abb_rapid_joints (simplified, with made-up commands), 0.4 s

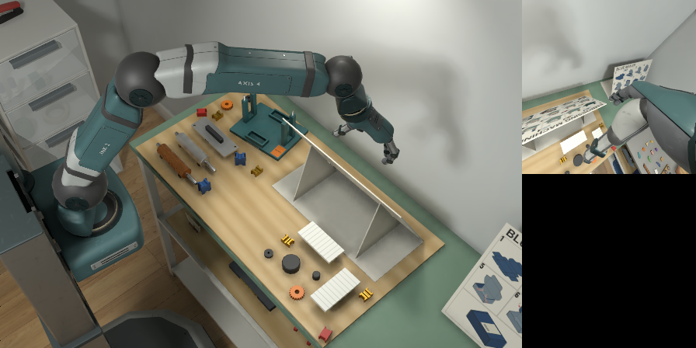R joints 30 26 73 59 27, 599 -279 472, -3 33 -94, 59 -76 -29, 96, tips 15 -12 123, 21 106 124, 4 106 125. Torso joints 806. Base. Camera -35 -896 1467, 32 53 -78, 84 -55 -2
MoveAbsJ [30.0,26.2,72.9,58.6,26.8], v10, fine, tool0;
g_MoveTo 96.0;
Set_thumb [15.0,-12.0,123.1];
Set_index [21.2,105.6,124.3];
Set_middle [4.0,106.3,125.3];
Set_torso [806.2];
Set_base [0.0,0.0,0.0];

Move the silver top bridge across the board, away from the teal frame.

MoveAbsJ [26.6,30.4,68.7,67.6,43.6], v150, fine, tool0;
